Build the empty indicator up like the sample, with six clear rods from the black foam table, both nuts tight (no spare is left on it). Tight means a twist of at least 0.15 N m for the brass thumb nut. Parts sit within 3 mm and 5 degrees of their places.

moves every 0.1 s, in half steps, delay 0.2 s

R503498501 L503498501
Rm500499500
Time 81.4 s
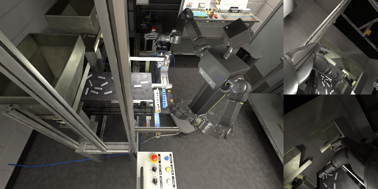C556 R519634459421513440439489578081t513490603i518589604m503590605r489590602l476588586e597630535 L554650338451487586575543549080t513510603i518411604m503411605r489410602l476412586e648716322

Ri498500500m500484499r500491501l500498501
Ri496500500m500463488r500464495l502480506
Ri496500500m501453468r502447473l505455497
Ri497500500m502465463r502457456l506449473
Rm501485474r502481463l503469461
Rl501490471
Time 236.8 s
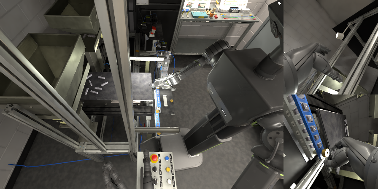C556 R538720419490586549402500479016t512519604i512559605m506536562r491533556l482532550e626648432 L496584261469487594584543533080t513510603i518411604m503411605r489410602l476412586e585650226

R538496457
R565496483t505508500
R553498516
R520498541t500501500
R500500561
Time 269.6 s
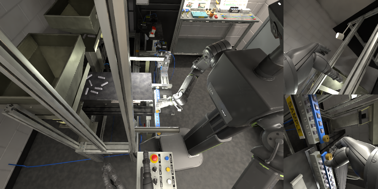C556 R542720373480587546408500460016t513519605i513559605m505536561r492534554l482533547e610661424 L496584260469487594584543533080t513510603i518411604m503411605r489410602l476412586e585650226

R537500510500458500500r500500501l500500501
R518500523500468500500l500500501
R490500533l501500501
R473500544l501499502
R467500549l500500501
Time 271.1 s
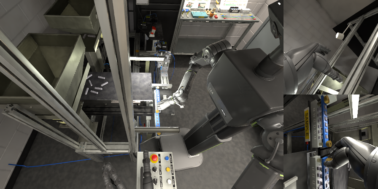C556 R545720371469586540421500438015t512520604i513559605m505536562r492534555l482533550e608655432 L496584260469487594584543533080t513510603i518411604m503411605r489410602l476412586e585650226

R473500553t500498500
R465500556
R445502528
R434502487i499491499
R458498459
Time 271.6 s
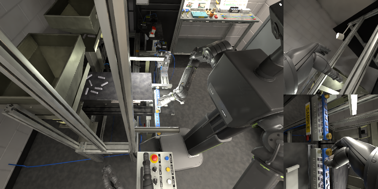C556 R540720379469586540422500438017t513519604i513561605m505536562r492534555l482533550e605649438 L495585260469487594584543533080t513510603i518411604m503411605r489410602l476412586e585650226

R500498450i500499500
R527496441i500501500
R536498443t501502500
R557498475t505506500
R573498517t506512500e534470524
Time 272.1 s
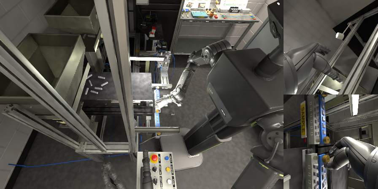C556 R540720370469586540421500438026t509510605i512560605m505536562r492534555l482533550e605657431 L496584261469487594584544533080t513510603i518411604m503411605r489410602l476412586e585650226

R545500544t503509499
R502500551t500502500
R474500555
R466500558t499498500
R446500527i499493500
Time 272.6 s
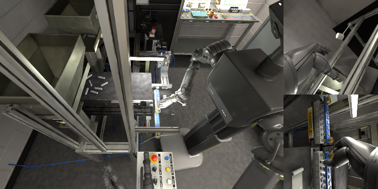C556 R544719376469586539422500438019t513520605i513567606m505536562r492534555l482533550e607651436 L496584259469487594584543534080t513510603i518411604m503411605r489410602l476412586e585650226

R435500485i500491499
R459498457
R499498448i500499500
R528498444i500501500
R536498443
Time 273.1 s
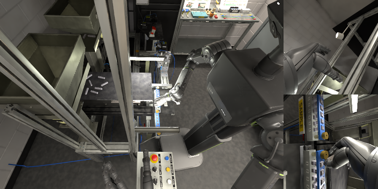C556 R537720375469586540421500438017t511518604i513558605m505536562r492534555l482533550e602654433 L496584261469487594584543533080t513510603i518411604m503411605r489410602l476412586e585650226

R557498475t505506500
R572498515t507512499e533470525
R545498544t504509499e516456543
R502498551t501502500
R474500557t499499500
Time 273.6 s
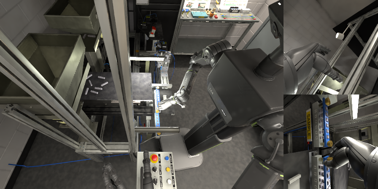C556 R547720372469586540421500438015t514520604i513559605m505536562r492534555l482533550e608653433 L496584260469487594584543534080t513510603i518411604m503411605r489410602l476412586e585650226

R464500559
R445502528t499499500i499494500
R433502485i500491500
R459500457
R502498449i500499500
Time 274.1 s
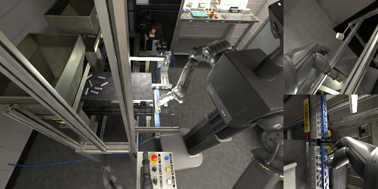C556 R537720378469586540421500438018t511517604i513559606m505536562r492534555l482533550e603651437 L496584261469487594584543533080t513510603i518411604m503411605r489410602l476412586e585650226

R529496442i500501500
R536498443
R557496475t506506500
R570498516t508512500e533470525
R545498544e516458541
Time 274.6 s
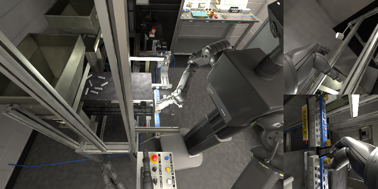C556 R541720369469586540421500438022t511513605i513560606m505536562r492534555l482533550e605657430 L496584261469487594584544533080t513510603i518411604m503411605r489410602l476412586e585650226

R502500551t500502500
R476500556t498499500
R465500556
R445502528i499494499
R433502485i500490499
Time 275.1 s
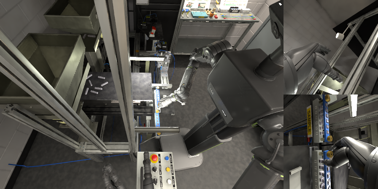C556 R544719377469586539422500438019t513520605i513567606m505536562r492534555l482533550e605650437 L496585259469487594584543534080t513510603i518411604m503411605r489410602l476412586e585650226

R459498457i500495499
R502496449i500499500
R527496441i500501500
R530498437
R521498447t505506499
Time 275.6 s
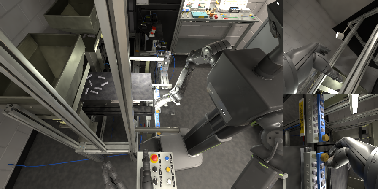C556 R539720372469586540421501438024t507511605i513559605m505536562r492534555l482533550e603655433 L496584261469487594584543533080t513510603i518411604m503411605r489410602l476412586e585650226

Rt508513499
Rt505513498
Rt501504500
Rt499499501
Rt498497501i500503501
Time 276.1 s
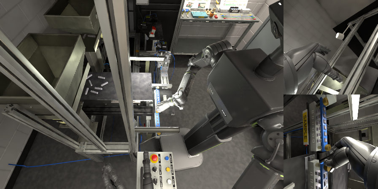C556 R540720367469586540421500438013t514522604i513557605m505536562r492534555l482533550e604659428 L496584260469487594584543533080t513510603i518411604m503411605r489410602l476412586e585650226

R523500514
R558500538497500499500i500503501e524460540
R558500553i500502500
R524498555i500500499
R486498554
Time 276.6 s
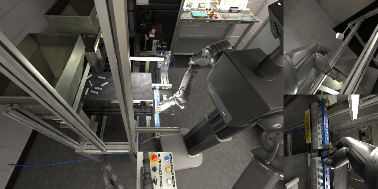C556 R546720371469587539421500438017t513519605i513561606m505536562r492534555l482533550e607654433 L496584260469487594584543533080t513510603i518411604m503411605r489410602l476412586e585650226

R471498558i500499500
R456500545i499497500
R437502510i499491500
R448500475i500490499
R485498456i500497500
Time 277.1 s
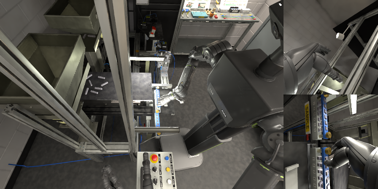C556 R539720379469587539421500438017t513519605i513560606m505536562r492534555l482533550e603649438 L496584260469487594584543533080t513510603i518411604m503411605r489410602l476412586e585650226

R521496447i499500500
R530498439i500501500
R542498456t501503500i500501500
R562498497t504507499e529488507
R555498533t503508499e522464532
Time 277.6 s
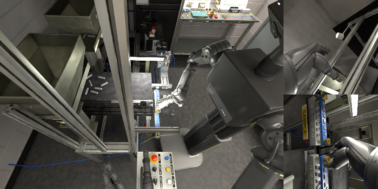C556 R542719369469587539421500438019t512516605i513559605m505536562r492534555l482533550e604656431 L496584260469487594584543533080t513510603i518411604m503411605r489410602l476412586e585650226

R521500548t501502500e501462537
R485500552
R471500558t499499500
R457502547
R437502510i499491499
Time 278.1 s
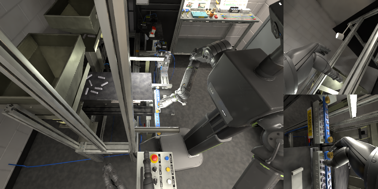C556 R544719377469587538422500438020t513520605i513568606m505536562r492534555l482533550e605650437 L496585259469487594584543534080t513510603i518411604m503411605r489410602l476412586e585650226

R447500473i500490499
R485498454i500497500
R519498448i500501500
R533498440
R545498457i500501500
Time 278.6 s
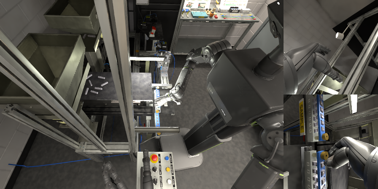C556 R538720374469587539421500438018t510517605i513559605m505536562r492534555l482533550e602654434 L496584261469487594584543533080t513510603i518411604m503411605r489410602l476412586e585650226

R563498495t505507500e529490507
R555498531t504508499
R520500546t501502500
R484500553
R471500558t499499500
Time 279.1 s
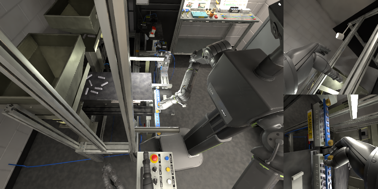C556 R547719374469587539421500438016t513520604i513561606m505536562r492534555l482533550e606652435 L496584260469487594584543533080t513510603i518411604m503411605r489410602l476412586e585650226

R459500546
R439502509i499491499
R450500474i500491499
R485498456i500497500
R519498448i500501500
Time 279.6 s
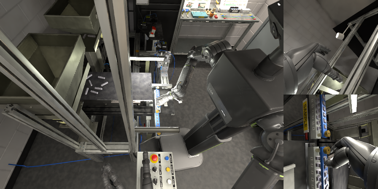C556 R538720378469587539421500438017t513518604i513559605m505536562r492534555l482533550e601651437 L496584261469487594584543533080t513510603i518411604m503411605r489410602l476412586e585650226

R530498439i500501500
R526498443i500501500
R514496457t505506500
Rt504508499
Rt501503500
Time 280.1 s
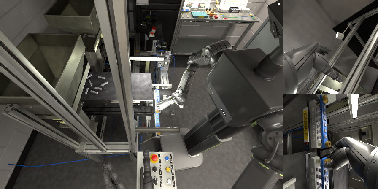C556 R541719367469587539421500438017t513518605i513559605m505536562r492534555l482533550e604658430 L496584260469487594584544533080t513510603i518411604m503411605r489410602l476412586e585650226

Rt499500500
hold
R509500505i500502500
R534500524i500502500e510476524
R556500548502500499500i500502500
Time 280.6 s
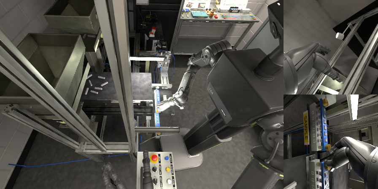C556 R542719367469587539421500438016t513519604i513559605m505536562r492534555l482533550e604658429 L496584260469487594584543533080t513510603i518411604m503411605r489410602l476412586e585650226

R537500556i500501500
R500500555i500499500
R474500555i500499500
R465500556
R445502528i499493500
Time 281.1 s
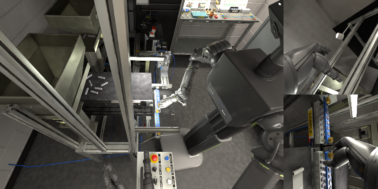C556 R545719376469587539422500438020t512519604i513567606m505536562r492534555l482533550e605651436 L496584259469487594584543534080t513510603i518411604m503411605r489410602l476412586e585650226

R434502487i499490499
R458500459
R502498449i500499500
R530498443i500501500
R532498438
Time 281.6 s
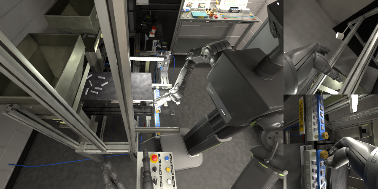C556 R537720375470587540421501438016t511518604i512558605m505536562r492534555l482533550e601654434 L496584261469487594584543533080t513510603i518411604m503411605r489410602l476412586e585650226

R521496447t506505500e507528466
Rt507510499e499518478
Rt504510499
R501500497t500502500
hold
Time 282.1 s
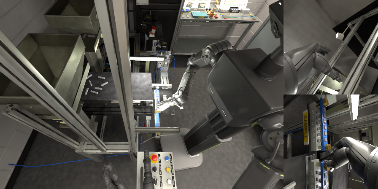C556 R540719367470587540421501438015t514520604i512558605m505536562r492534555l482533550e603658429 L496584260469487594584543534080t513510603i518411604m503411605r489410602l476412586e585650226

Ri501503501
R519500514t499499500
R546502535501500502500
R546502550
R520500552
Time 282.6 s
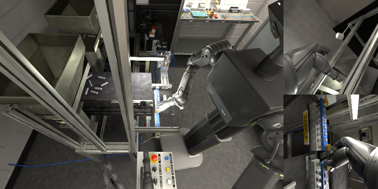C556 R544720369469587540421500438017t513519604i513560606m505536562r492534555l482533550e604657431 L496584260469487594584543533080t513510603i518411604m503411605r489410602l476412586e585650226

R488500553i499499500
R474500555
R463500540
R450500511i499493499
R461500480
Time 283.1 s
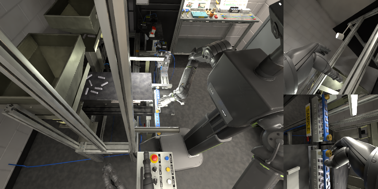C556 R542720378469586540421500438018t513519604i512563606m505536562r492534555l482533550e604650438 L496585260469487594584543534080t513510603i518411604m503411605r489410602l476412586e585650226

R490498463i500499499e489528474
R520498455
R530498448
R538500462i500501501
R551498493t503505500
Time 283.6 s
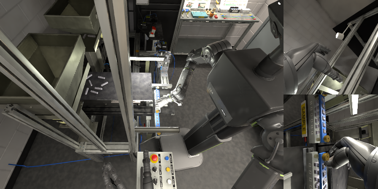C556 R541720372469586540421500438021t510514605i512559605m505536562r492534555l482533550e602654433 L496584260469487594584543533080t513510603i518411604m503411605r489410602l476412586e585650226

R544498520t503506499
R514498538t501502500
R485500546
R471500554t499499500
R463500540i500498499
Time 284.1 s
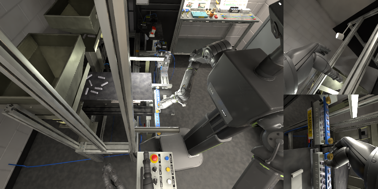C556 R544719375469586539421500438018t513520604i513564606m505536562r492534555l482533550e605652435 L496584260469487594584543533080t513510603i518411604m503411605r489410602l476412586e585650226

R453502512t500499500i500494499
R461500480i500495499
R490498463i500499500
R520498455
R530500448e513530470
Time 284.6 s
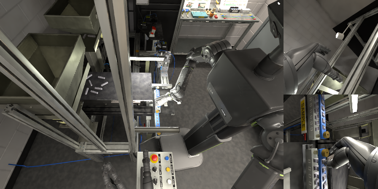C556 R538720376469586540421500438018t512517605i513559605m505536562r492534555l482533550e601652435 L496584261469487594584543533080t513510603i518411604m503411605r489410602l476412586e585650226

R538500462t501502500e515518480
R551498491t503505500
R543498523
R515498539t500501500
R486500548
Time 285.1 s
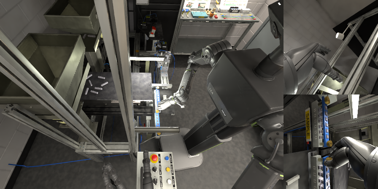C556 R545720371469586540421500438016t513519605i513559605m505536562r492534555l482533550e605654433 L496584260469487594584543533080t513510603i518411604m503411605r489410602l476412586e585650226

R472500551
R461500541
R451502512
R462500482i500495500
R490498463i500499500
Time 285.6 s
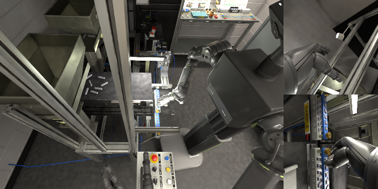C556 R539720378469586540421500438016t513519605i513560605m505536562r492534555l482533550e602650438 L496584260469487594584543533080t513510603i518411604m503411605r489410602l476412586e585650226

R520498455
R530500448
R534500457502492504500
R536500482505480507500t503505499
R534500507511470510500t502505499
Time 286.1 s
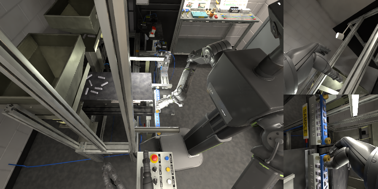C556 R541720371469586540422500438020t511516605i513559605m505536562r492534555l482533550e603656432 L496584260469487594584543533080t513510603i518411604m503411605r489410602l476412586e585650226

R524502520514462513500t501502500
R513502520513458516500t500499500e485464535
R505502515513458516500
R501502513512458517500
R498504512512458517500
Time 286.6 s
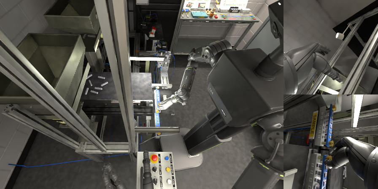C556 R545720372452579537439500421016t513519604i513559605m505536562r492534555l482533550e603650437 L496584260469487594584543533080t513510603i518411604m503411605r489410602l476412586e585650226

R498502512510458518500
R498502512510458518500
R496502511508458518500
R496502511507458521500
R497504508505464517500
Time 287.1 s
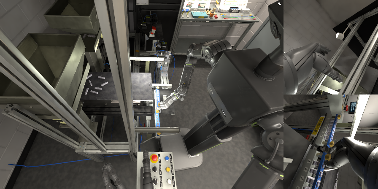C556 R543720374433570526464500407017t513519604i513559605m505536562r492534555l482533550e600644442 L496584260469487594584543533080t513510603i518411604m503411605r489410602l476412586e585650226

hold
hold
hold
hold
hold
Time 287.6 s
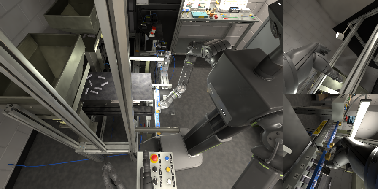C556 R543720374425564516479500402017t512519604i513559605m505536562r492534555l482533550e599642444 L496584260469487594584543533080t513510603i518411604m503411605r489410602l476412586e585650226

R501496502t501498501i500502500
R501490502
R501482502
R502476499
R502476499
R502480499t500500499
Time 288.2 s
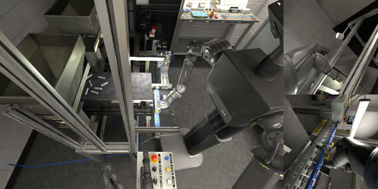C556 R542718375425564516479500402020t513517605i513561605m505536562r492534555l482533550e599641445 L496584260469487594584543533080t513510603i518411604m503411605r489410602l476412586e585650226

hold
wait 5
R502498499
hold
hold
hold
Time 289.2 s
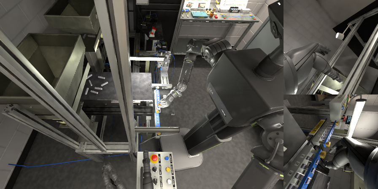C556 R542716375425564516479500402020t513517604i513561605m505536562r492534555l482533550e598639445 L496584260469487594584543533080t513510603i518411604m503411605r489410602l476412586e585650226

R500504500
R498510501502498499500
R498518501
R500522500
R502520499500500500500
R502516499
hold
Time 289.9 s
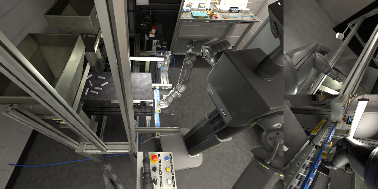C556 R542719374425564516480501402020t513517604i513561605m505536562r492534555l482533550e598641444 L496584260469487594584543533080t513510603i518411604m503411605r489410602l476412586e585650226

hold
R503500501
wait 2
Rt500504500i500495500
hold
Rt500504500i500495500
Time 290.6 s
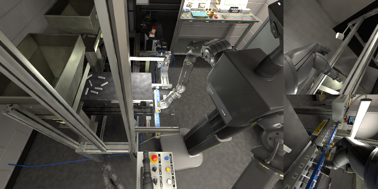C556 R542720374425564516479501402017t513518604i513559606m505536562r492534555l482533550e599642444 L496584260469487594584543533080t513510603i518411604m503411605r489410602l476412586e585650226

Rt500504500i500494500
Ri500494500
Rt500503500i500498499
Rt500505499i501492498
Rt501518494i503480492m500500498r500500498l500500498
Rt503529488i506469485m500500497
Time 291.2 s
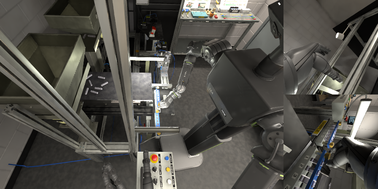C556 R542720374425564516479501402011t513522604i513554605m505536562r492534555l482533550e599642444 L496584260469487594584543533080t513510603i518411604m503411605r489410602l476412586e585650226

Rt504532485i507467482r500500497l501500498
R504498498500508500500t504532485m500500497l501501498
R506498498500524500500i507468482r500500498
R505498496500538500500m500500497r500500498l500500498
R504498494500548500500r500500498l500500498e527542467
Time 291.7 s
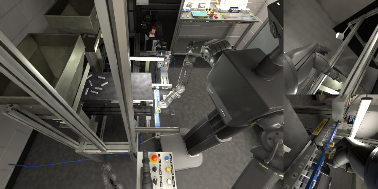C556 R541720375426564519476500403007t512525604i513552605m506537558r492534552l482534547e599643443 L496584260469487594584543533080t513510603i518411604m503411605r489410602l476412586e585650226

R504498494500550500500
R504498494500552500500t505531485m500500498r500500498l500500498
R504498494500552500500
R503498492500554500500
R503498492502554499500m500500498r500501499l500501499
